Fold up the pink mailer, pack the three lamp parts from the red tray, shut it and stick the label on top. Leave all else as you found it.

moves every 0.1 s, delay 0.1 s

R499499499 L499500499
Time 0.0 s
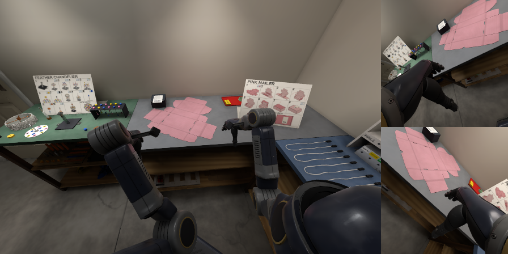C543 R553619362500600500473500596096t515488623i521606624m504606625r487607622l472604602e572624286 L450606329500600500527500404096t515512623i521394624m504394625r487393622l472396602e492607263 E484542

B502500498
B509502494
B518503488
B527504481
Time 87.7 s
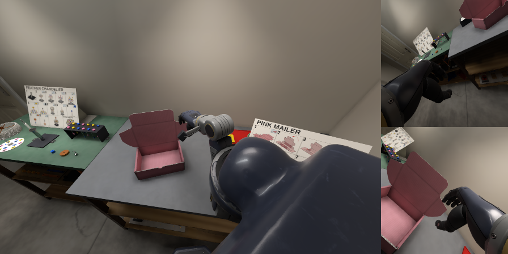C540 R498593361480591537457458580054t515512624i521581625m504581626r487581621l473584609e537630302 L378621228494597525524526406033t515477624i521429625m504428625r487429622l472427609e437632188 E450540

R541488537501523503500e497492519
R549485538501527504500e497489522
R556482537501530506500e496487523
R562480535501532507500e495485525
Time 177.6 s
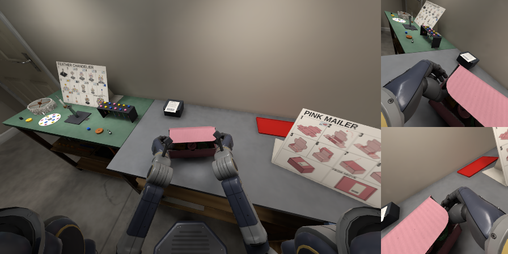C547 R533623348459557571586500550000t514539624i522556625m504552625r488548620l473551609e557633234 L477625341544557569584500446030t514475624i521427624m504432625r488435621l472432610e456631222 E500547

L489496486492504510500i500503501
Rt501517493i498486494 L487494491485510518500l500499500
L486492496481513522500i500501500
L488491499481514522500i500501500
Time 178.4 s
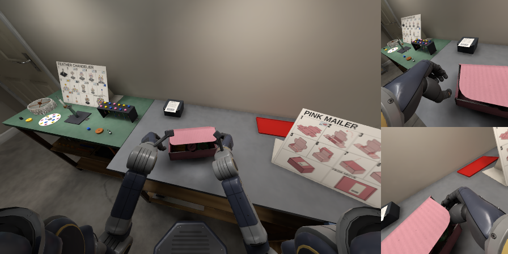C547 R533623347459557571586500551000t514539624i522555625m504552624r488548620l473551609e557633234 L469620336528590533557512419030t515476624i521431625m504431625r488431621l473428609e441632249 E500547

Rt502517494 L504479518496530512500e468479549
L505480519496530511500
L506481519496530511500
L509482518497530510500l500501500
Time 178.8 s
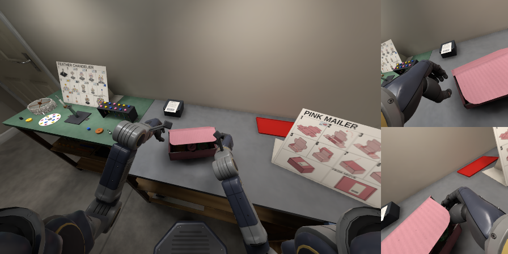C547 R533624347459557571586500551000t515539624i522555625m504552624r488548620l473551609e557633234 L470611345519597512506511401030t515476624i521431625m504431625r488431621l473428609e426620275 E500547

L512486518497530508500t501495499i500503499m500501500
L514490517498531506500t500497500i500503500m500503500r500502501l500503500
L517495517499532503500t501497500i500502500m500501500r500503501l500503500
Rt503517493i498485494m501498499 L520499517499532500500t501493499i500504500m500502500r500505500l500505500
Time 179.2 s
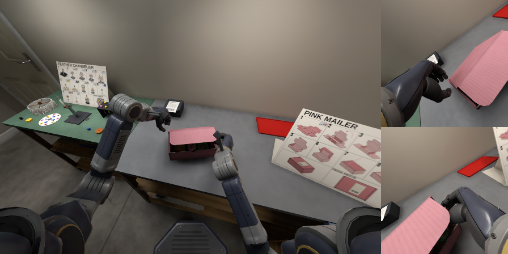C547 R533624347459557571586500551000t515539624i522555625m504552624r488548620l473551609e557633233 L474606352511599502464506407025t515473624i521433625m504432625r488431621l472429609e422611286 E500547

L522503517499532498500t500499500i500501500
L524504517500531498500t500497500i500502500r500505500l500505500
L525505517500531498500t499501501i500502500m500502500r500503500l500503500
L524505516500532498500t500498500i500504500m500504500r500505500l500505500
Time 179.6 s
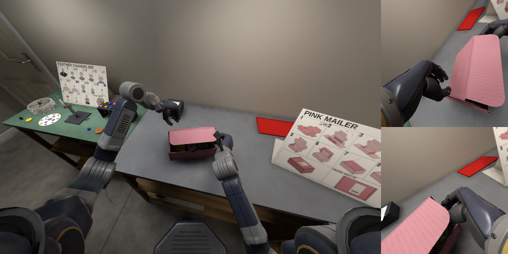C547 R533624347459557571586500551000t515539624i523555625m505552624r488548620l473551609e557633233 L484607359511599494425505435020t515470624i521435625m504434625r488436622l472435609e425603295 E500547

L522506515500532498500t500497500i500504500m500504500l500503500
L519507512500529499500i500504500m500504500
L513511505500518500500t500497500i500503500m500504500
L506515499500506500500t500501500i500501500m500499500
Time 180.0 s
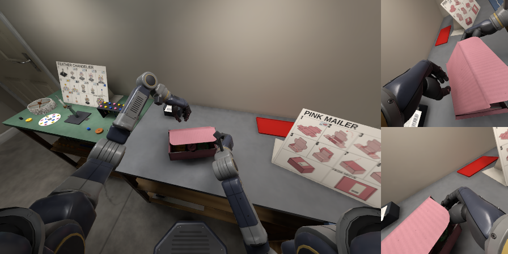C547 R533624347459557571586500551000t515539624i523555625m505552624r488548620l473551609e557633233 L494610366509599488402506480012t515467624i521440625m504439625r488441622l472439609e435591306 E500547

L501517494t500494499i500503499m500501500
Rt502514495i498489495m500499499 L500516492t499500500i500501500e495511493
R502501500t501505499i499496499m500499500 L500510495t500493498i500504499m500503499
R504501500t500499500i500501500m500501500r500501500l500501500 L500503498t500501501i500499501m500502500
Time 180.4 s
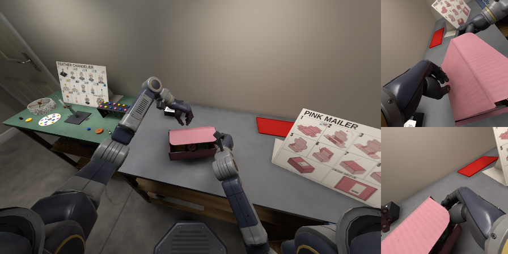C547 R533624347459557571586500551000t516539624i523555625m505552624r488548620l473551609e557633233 L495617364508599488402506482008t515464623i521442625m504440625r488441621l472439609e434595304 E500547

R506501499t500498500i500502500m500502500r500503500l500503500 Lt501497500i500501500m500501500
R506500499t499497500i500504500m500504500r500504500l500504500 Lt500503502i500498501
Rt499496499i500505500m500505500r500505500l500505500 Li500499500
R501498498t499488500i500512500m500513501r500517501l500515500
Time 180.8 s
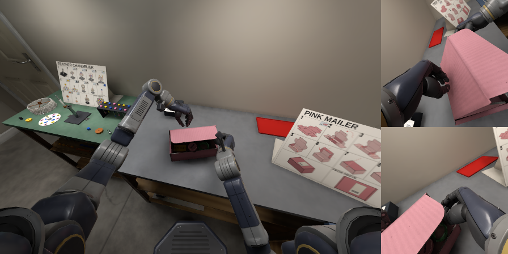C547 R535624347459558570586500551006t516536624i523558625m505555624r488551620l473554609e557633232 L495617364509599488402506482006t515463624i521443625m504441625r488441621l472439609e434595304 E500547

R502499491i499511500m500513501l499513500 Lt500501500
R504499483r500513501l500509500 Li500499500
R506499479i499503500m499504500r500506501l500507500
R507498479500500498500m499502500
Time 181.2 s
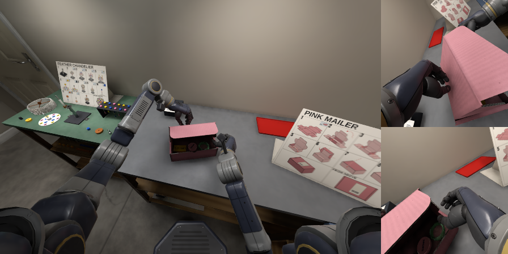C547 R536624342458558570586500551029t515525624i522569625m505568625r488568621l473568609e557632225 L495617364508599488402506482008t515465625i521442625m504441625r488441621l472439609e434595304 E500547

R512497482500504488500i499500500
R516494485499507478500t500499500i499501500m500502500r500502500l500502500
R511489486500506473500t500499500 Li501499501
R505484485503504470500t500496500i500504500m500504500r500504500l500504500
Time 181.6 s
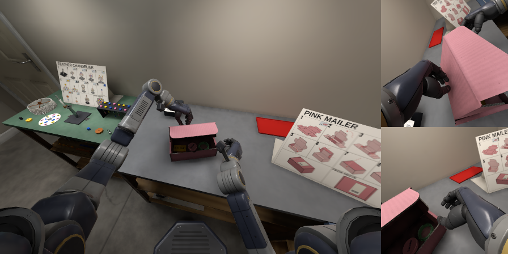C547 R543622335478566572587480545031t515524624i521570625m504570625r488570622l473572609e559631221 L495617364508599488402506482008t515465625i521442625m504441625r488441621l472439609e434595304 E500547

R496479483505501469500e504498495
R489475483507499470500t500496500i500503500m500503500r500503500l500503500
R483475485508497470500t500496500i500504500m500504500r500504500l500504500 Li500499500
R476479488507495471500i500503500m500503500l500503500
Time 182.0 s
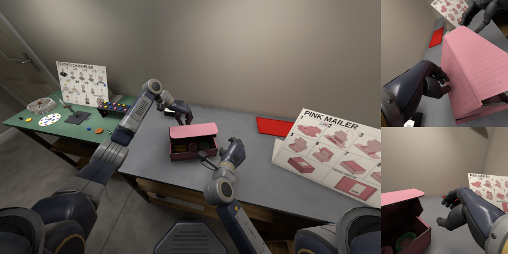C547 R542614329506564577572444541038t515520624i521573625m504574625r488574622l473576609e560630219 L495617364509599488402506482008t515465625i522442626m504441625r488441621l472439609e434595304 E500547

R468488495505489477500
R462496501502483482500
R456501505500480484500
R452502508499480484500 Li499499500
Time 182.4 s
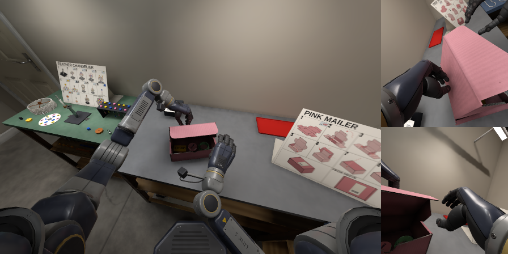C547 R526608327513553584535419547044t515517624i521576625m504576625r488577622l473579609e563630220 L495617364508599488402506482008t515465625i521441626m504441625r488441621l472439609e434595304 E500547

R451503509499480484500
R454503508499481486500
R471502504500488492500
R491500501500496497500 Li501499501
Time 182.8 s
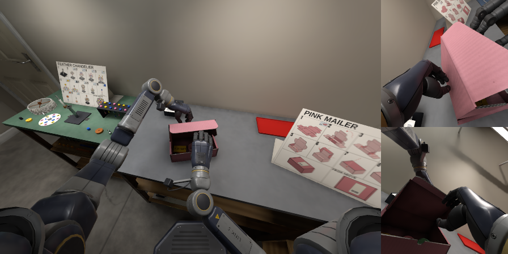C547 R507609331502553585504415553044t515517624i521576625m504576625r488577622l473579609e563632226 L495617365509599488402506482008t515465625i520442625m504441625r488441621l472439609e434595304 E500547

hold
hold
hold
hold
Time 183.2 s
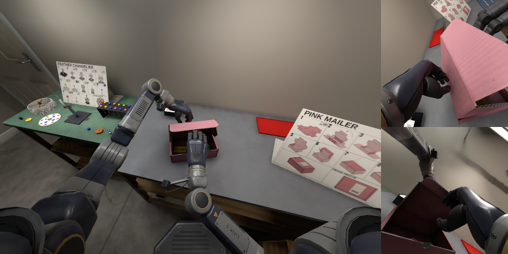C547 R505609331501553585500415553044t515517624i521576625m504576625r488577622l473579609e562632227 L495617364509599488402506482008t515465625i521442626m504441625r488441621l472439609e434595304 E500547

hold
hold
R501499499
Li501499500
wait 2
Rm501501500
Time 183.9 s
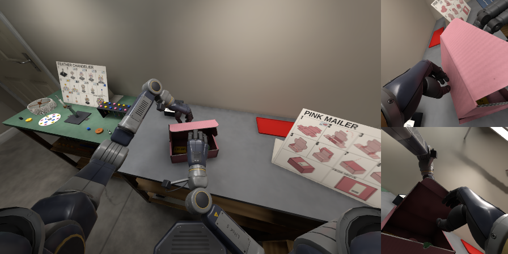C547 R505609331501553585500415553044t515517624i521576625m504576625r488577622l473579609e562632226 L495617364509599488402506482008t515465625i522441626m504441625r488441621l472439609e434595304 E500547

hold
R501500494500499500500
R503501486500498500500 Li499500500
R504500480500497500500m499500500
R504497479500497500500
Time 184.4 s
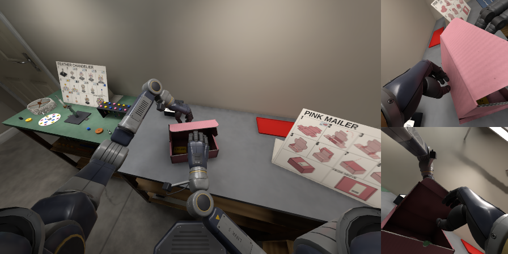C547 R506609327499553585499415553044t515517624i521576625m505577625r488577622l473579609e565630220 L495617364509599488402506482008t515465625i521441625m504441625r488441621l472439609e434595304 E500547

R504491483500497500500
R504483490501496500500
R504477497500496500500
R504474501500496500500
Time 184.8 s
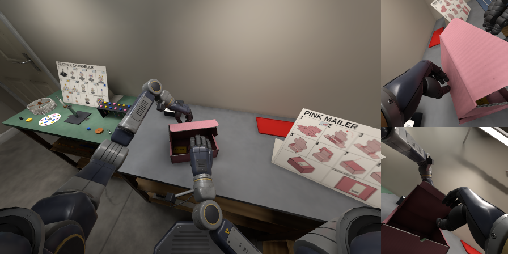C547 R507604322494553585496415553044t515517624i521576625m504577625r488577622l473579609e566628216 L495617364508599488402506482008t515465625i521442625m504441625r488441621l472439609e434595304 E500547

R501479507500496501500
R499490518500497500500
R497498526501497500500
R496501530501497500500
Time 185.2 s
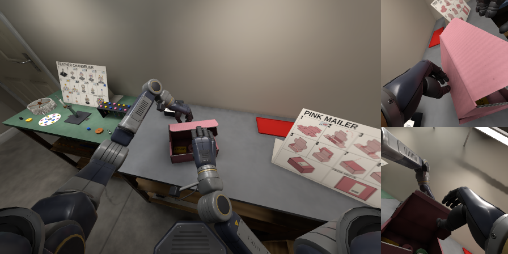C547 R507597328490553584493415553044t515517624i521576625m504577625r488577622l473579609e563631223 L495617364508599488402506482008t515465625i521442625m504441625r488441621l472439609e434595304 E500547

R497501523500498500500
R499500510
L500499498
hold
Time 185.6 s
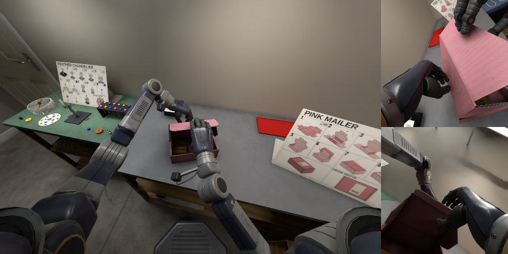C547 R506598336487553584492415553044t515517624i521576625m504577625r488577622l473579609e561632228 L495617364508599488402506482008t515465625i521442625m504441625r488441621l472439609e434595304 E500547

hold
hold
Li501500500
R499500498
hold
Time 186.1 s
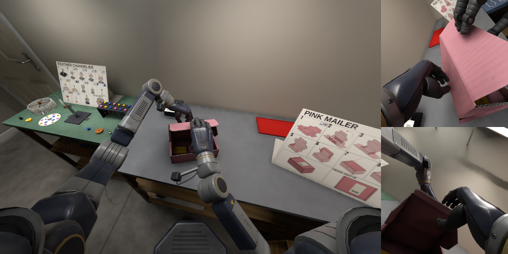C547 R506598335488553584492415553044t515517624i521576625m504577625r488577622l473579609e561632228 L495617364508599488402506482008t515465625i521442625m504441625r488441621l472439609e434595304 E500547

hold
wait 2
R501508497500499501500
R501516494
R502518490 L501498496500497500500
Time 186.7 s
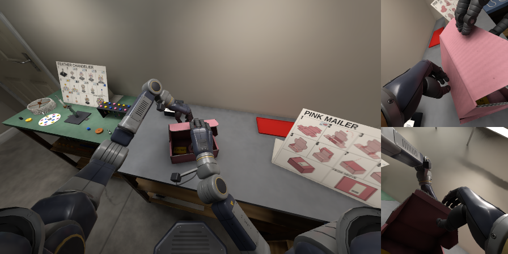C547 R506600335486553584492415553044t515517624i521576625m504577625r488577622l473579609e562631224 L495617364508599488402506482008t515465625i522442625m504441625r488441621l472439609e434595304 E500547

R503517486 L502497493500494500500i499500500
R503518485m500499500 L503498490500493500500
R502520484 L504500489500493500500
R502523485i500498500m500498500 L505501489500493500500
